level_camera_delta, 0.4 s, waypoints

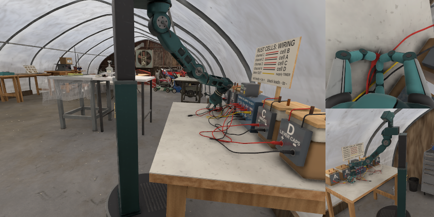R 414 321 1231, 16 85 50, 95 -27 14, 8, tips 0 -19 137, 8 4 136, -7 4 138. Base. Camera 327, 1 25 97, 100 -2 0

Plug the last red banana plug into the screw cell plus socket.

R498499500500500501492t500507496i491495494m510494492 B500500500
